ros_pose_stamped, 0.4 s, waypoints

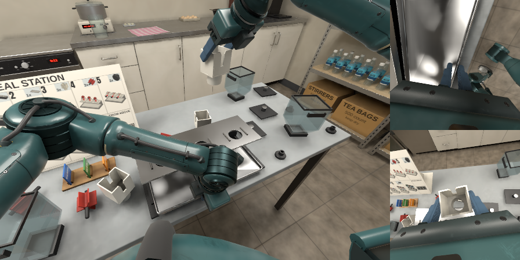R 562 -153 340, 59 26 -76, 41 -91 0, 61. L 336 -80 27, 26 7 -96, -93 -25 -27, 15. Base. Camera 111 -15 484, 73 -13 -67, -18 -98 0
right_pose: {position: {x: 0.5617, y: -0.1532, z: 0.3399}, orientation: {x: -0.918, y: -0.197, z: -0.336, w: 0.071}}
right_gripper: {position: 0.0614}
left_pose: {position: {x: 0.3363, y: -0.0803, z: 0.0272}, orientation: {x: -0.786, y: 0.603, z: -0.084, w: 0.108}}
left_gripper: {position: 0.0147}
base: {forward: 0.0000, left: 0.0000, turn_left: 0.000}

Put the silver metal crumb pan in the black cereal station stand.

right_pose: {position: {x: 0.5619, y: -0.1530, z: 0.3398}, orientation: {x: -0.918, y: -0.197, z: -0.336, w: 0.071}}
right_gripper: {position: 0.0570}
left_pose: {position: {x: 0.3562, y: -0.0759, z: 0.0289}, orientation: {x: -0.774, y: 0.596, z: -0.128, w: 0.169}}
left_gripper: {position: 0.0144}
